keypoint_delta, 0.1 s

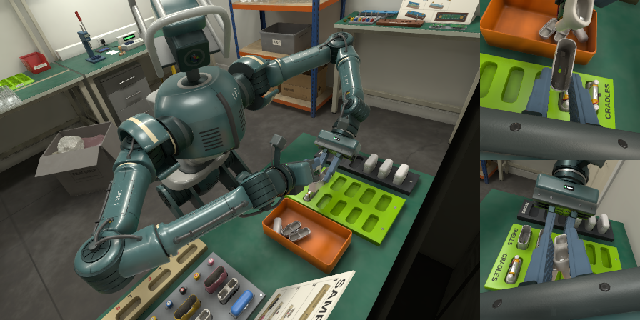R 110 470 524, 64 34 69, 76 -44 -48, 17. L 147 551 557, -55 58 -60, -73 1 68, 21. Base. Camera 643, -10 63 77, 99 15 0

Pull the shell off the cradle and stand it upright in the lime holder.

R496507497519499485486501513 L532502522533527500503527529 B500500500
